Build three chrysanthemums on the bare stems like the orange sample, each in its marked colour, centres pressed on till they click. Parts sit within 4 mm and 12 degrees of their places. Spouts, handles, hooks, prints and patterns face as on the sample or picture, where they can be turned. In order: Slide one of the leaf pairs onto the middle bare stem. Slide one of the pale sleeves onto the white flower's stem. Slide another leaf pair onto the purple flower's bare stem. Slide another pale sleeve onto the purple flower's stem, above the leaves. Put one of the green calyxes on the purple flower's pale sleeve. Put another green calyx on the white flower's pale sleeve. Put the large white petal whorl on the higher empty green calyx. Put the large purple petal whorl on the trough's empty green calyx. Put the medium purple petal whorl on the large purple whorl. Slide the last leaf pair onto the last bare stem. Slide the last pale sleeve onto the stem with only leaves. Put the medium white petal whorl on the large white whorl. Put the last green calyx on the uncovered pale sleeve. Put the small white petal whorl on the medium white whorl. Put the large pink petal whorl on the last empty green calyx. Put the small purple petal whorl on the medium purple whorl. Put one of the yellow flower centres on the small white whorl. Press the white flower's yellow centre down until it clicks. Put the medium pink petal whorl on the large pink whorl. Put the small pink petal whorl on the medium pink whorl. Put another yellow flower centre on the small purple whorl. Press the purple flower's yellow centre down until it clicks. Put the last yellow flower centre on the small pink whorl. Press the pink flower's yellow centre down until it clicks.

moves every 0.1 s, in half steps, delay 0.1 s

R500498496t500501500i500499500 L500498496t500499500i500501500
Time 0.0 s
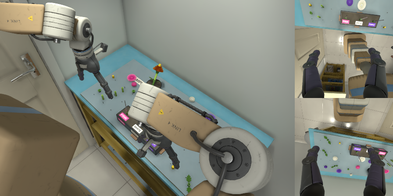C551 R502666327500600500421500561126t500426646i500574647e530581282 L448643381500600500579500439126t500575646i500426647e393566366

R504496496500490500500t500512500i500488500 L504498500502504498500t500488500i500512500
R510492497498476502500 L513498509506508495500
R520488500496456502500t500510499i500490499 L524500520513516489500t500489500i500511500
R532484499494436503500t500507499i500490499 L536502531519524484500t500493500i500511500
R540482499494420503500t500506500i500489500 L541502535522530478500t500494500i500511500
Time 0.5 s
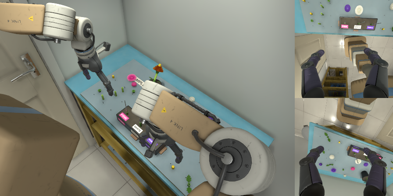C551 R506664327499600497407500536102t500440646i500559647e530579281 L452644385507599507572500431102t500560646i500441647e393566366

R546478500492406501500t500506500i500488500 L543502538522530476500t500495500i500511500
R546476500490398499500t500506500i500488500e460470501 L537502533518526477500t500494500i500511500
R546476500490394497500t500507500i500488500 L530500529514522481500t500493500i500511500
R546476500492396495500t500508500i500488500 L520500520509516487500t500492500i500511500
R546476498493396493500t500508500i500488500 L513498511507510491500t500492500i500511500
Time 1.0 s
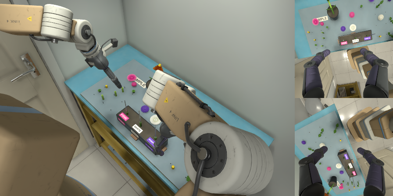C551 R518659327505599490413500451074t500450646i500541647e522572279 L462645394526595517555500417075t500550647i500458647e389569370

R546476496493398491500t500508500i500488500 L506498502t500492500i500512500
R548476496495396490500t500508500i500488500e485484491 L502498498t500492500i500512500
R546478496495398490500t500509500i500488500e505490482 Lt500493500i500512500
R546478496497396490500t500512500i500488500e522490476 Lt500489500i500513500
R547478494499396490500t500512500i500495500e535490465 Lt500488500i500506500
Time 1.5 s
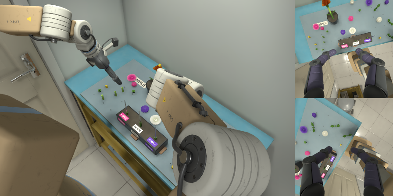C551 R529654327519598495477500403046t500462646i500525647e519568276 L463645395529594518554500416049t500539647i500474647e389570371

R549476494501396488500t500512500i500495500e550492454 Lt500487499i500506499
R549476494503398488500t500512500e555496444 Lt500487499i500504499
R551476494505396490500t500502499i500494498e566504435 Lt500498499i500506499
R547478494507402493500t500503498i500491497e566510433 Lt500497499i500510498
R543480493507412493500t500502500i500498500e565520439 Lt500499500i500501500
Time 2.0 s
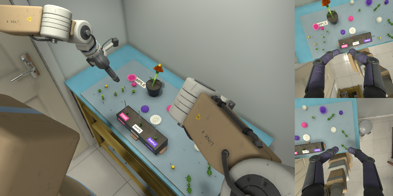C551 R543648327521596521569501428022t500477645i500515645e536566259 L463645395529594518554500416023t500524645i500484646e389570371

R537482495506426495500t500506499i500496499 Lt500495500i500503499
R530486496504442496500t500505499i500497499 Lt500497501i500496501
R520490498504458498500t500499501i500504501e528518476 Lt500501500i500498500
R510492497502474498500t500499502i500506502e523520488 Lt500498499i500503499
R504496498502488498500e514514497 Lt500498500i500498501
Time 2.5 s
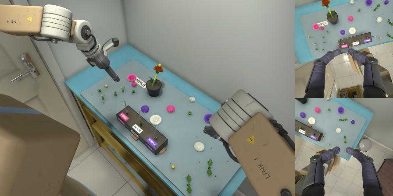C551 R550645327511594532595500468019t500480646i500516646e545571249 L463645395529594518554500416019t500520645i500485646e389570371

hold
R498498498500498500500
hold
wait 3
R496496498
R496494496 L496494496
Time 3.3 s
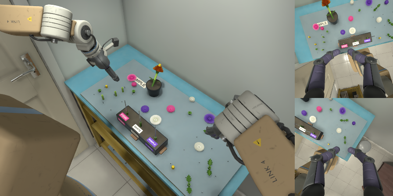C551 R550645327510594533595500470021t500481646i500518647e546571249 L463645395529594518554500416019t500518646i500483647e389570371

R496494496
hold
hold
hold
B503501499
B511504498
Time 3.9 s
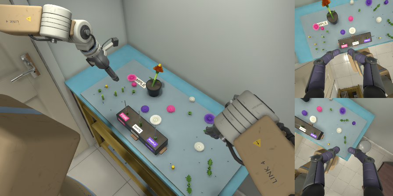C551 R550644327510594533595500470021t500481646i500518647e546571249 L463644395529594518554500416019t500518646i500483647e389570371

B521508496
B529511495
B533512494
B532512494
B526510495
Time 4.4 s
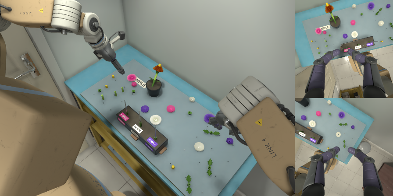C551 R555645337510594532595500469021t500481646i500518647e549571259 L469645406529594518553500415019t500518646i500483647e394570383

B515506498
hold
hold
hold
hold
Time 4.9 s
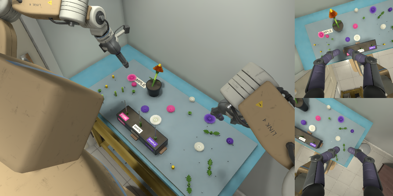C551 R557644342511594533595500468021t500481646i500518647e551571264 L471644412529594518552500414019t500518646i500482647e396570390

hold
hold
hold
R496496496
hold
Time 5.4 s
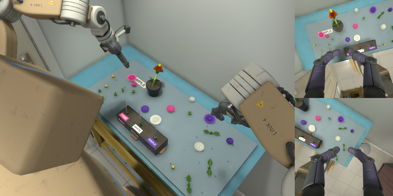C551 R557644343511594532595500468021t500481646i500518647e551571265 L471644412529594518552500415019t500518646i500482647e396570390

hold
hold
R498506498e507516507 L498506498e505516508
R498518498e513538507 L498520498e505538516
R498536498e519560510 L498536498e504560520
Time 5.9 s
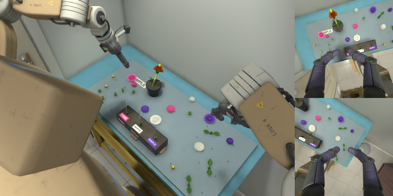C551 R557646343511594533595500468021t500481646i500518647e553574265 L471645412529594518552500414019t500518646i500482647e396573392

R498548498e519570512 L498548498e506570523
R498554498e519572512 L498552498e506572523
R498548498e515566511 L498548498e507566519
R498542498e511562511 L498542498e507560515
R498536498e509556511 L498538498e507556511
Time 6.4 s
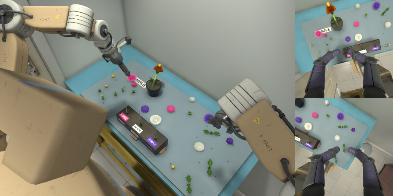C551 R557659343511594532595500468021t500481646i500518647e557591266 L471658412529594518552500414019t500518646i500482647e397590397

R498540498e511560511 L498540498e509560513
R498540498e511562511 L498540498e509562515
R498534498e509558511 L498532498e509560513
R498520498e507550513 L498520498e509550509
Re505534512 Le509532507
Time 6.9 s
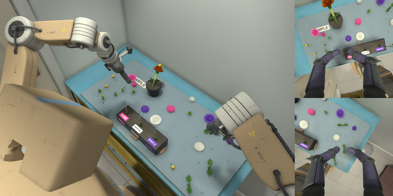C551 R557669343511594533595500468021t500481646i500518647e560606268 L471668412529594518552500414019t500518646i500482647e398605400

hold
hold
hold
hold
R496514496502500498500e504504496 L492508505
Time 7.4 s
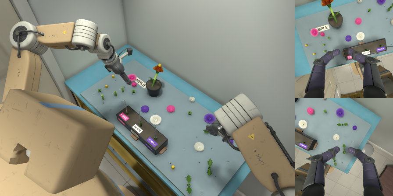C551 R557669343511594533595500468021t500481646i500518647e560608269 L471669412529594518552500415019t500518646i500482647e398606400

R497530492e507504487 L483518515e486502503
R497550486506498498500e512510477 L474534524500498500500e476502502
R497566482508498499500e520524474 L465544533e469512508
R496582480510498497500e528542478 L461554541500498500500e466530519
R496596480510496497500 L456562549e464540523
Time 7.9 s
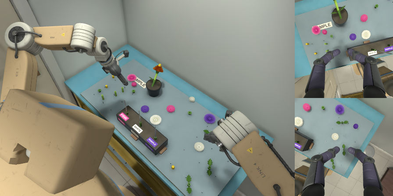C551 R557683340513592538595500469021t500481646i500518647e564612263 L465678420529594518553500415019t500518646i500482647e391609402

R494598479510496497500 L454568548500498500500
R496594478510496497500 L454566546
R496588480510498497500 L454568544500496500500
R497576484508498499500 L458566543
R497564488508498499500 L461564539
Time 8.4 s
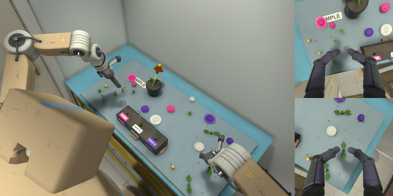C551 R556707336514588545596500471021t500481646i500518647e571628259 L454697432528594518555499416019t500518646i500482647e382620407

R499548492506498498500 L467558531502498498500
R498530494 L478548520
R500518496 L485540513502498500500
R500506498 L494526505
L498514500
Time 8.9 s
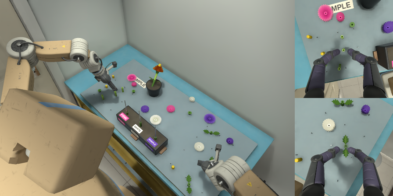C551 R556715335514587548596500472021t500481646i500518647e572634258 L448709438528594519556500417019t500518646i500482647e379627409

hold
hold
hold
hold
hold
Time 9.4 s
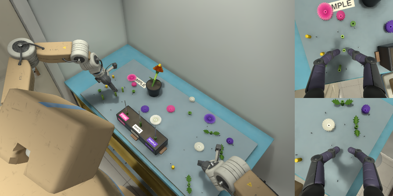C551 R556715335514587548596500472021t500481646i500518647e572634258 L448710438528594519556500417019t500518646i500482647e379628409

hold
L500496498
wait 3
R507498507
R519498518
R531496533
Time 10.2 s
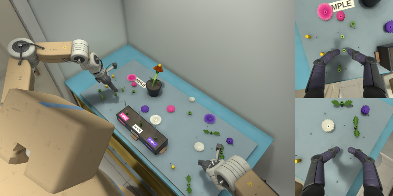C551 R557715336514587548596500472021t500481646i500518647e572634258 L448710438528594519556500417019t500518646i500482647e379628409

R543496544
R546498548
R546496548
R539496541
R532496531502500498500
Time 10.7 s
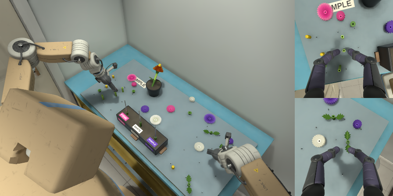C551 R568715348513587548596500472021t500481646i500518647e571635264 L448710438528594519556500417019t500518646i500482647e379628409

R521496518
R509496509
R504498502
R500498500
hold
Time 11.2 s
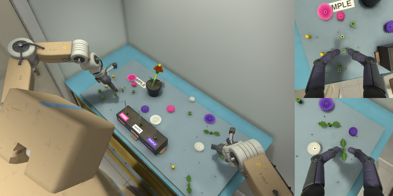C551 R572715352514587548596500472021t500481646i500518647e571636267 L448710438528594519556500417019t500518646i500482647e379628409

hold
R500510498
R500524500
R500530500
R498528500
R498522498
